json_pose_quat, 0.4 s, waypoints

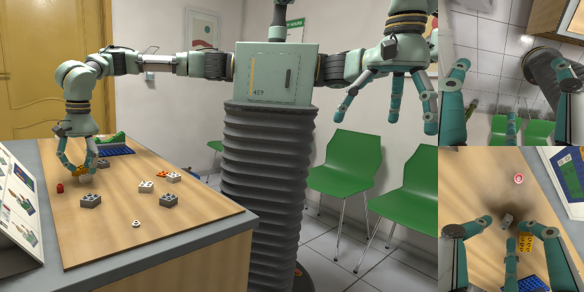R 434 -494 53, 0 0 -100, -33 -95 0, 44, tips 0 -45 147, 19 11 147, -19 11 146. L 481 226 250, 0 0 -100, 0 -100 0, 142, tips 0 82 147, 71 -41 147, -71 -41 147. Base. Camera 1025 23 298, -95 -20 -23, -22 97 6
{"right": {"position": [0.434, -0.494, 0.053], "rotation": [0.000, 0.986, -0.165, 0.000], "gripper": 0.044, "thumb": [0.000, -0.045, 0.147], "index": [0.019, 0.011, 0.147], "middle": [-0.019, 0.011, 0.146]}, "left": {"position": [0.481, 0.226, 0.250], "rotation": [0.000, -1.000, 0.000, 0.001], "gripper": 0.142, "thumb": [0.000, 0.082, 0.147], "index": [0.071, -0.041, 0.147], "middle": [-0.071, -0.041, 0.147]}, "base": [0.000, 0.000, 0.000]}

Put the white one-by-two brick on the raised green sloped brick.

{"right": {"position": [0.433, -0.494, 0.027], "gripper": 0.034, "thumb": [0.000, -0.040, 0.147], "index": [0.015, 0.008, 0.147], "middle": [-0.015, 0.009, 0.146]}}
